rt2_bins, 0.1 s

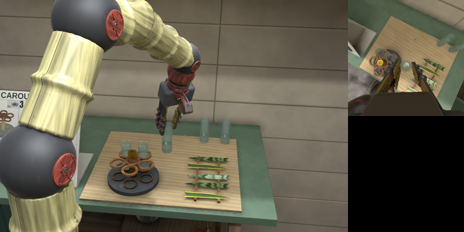R 522 -351 1063, 38 6 -92, 14 -99 0, 33. Camera -454 -66 1665, 83 -26 -49, -29 -96 1

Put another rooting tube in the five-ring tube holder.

0 122 143 131 126 127 139 254
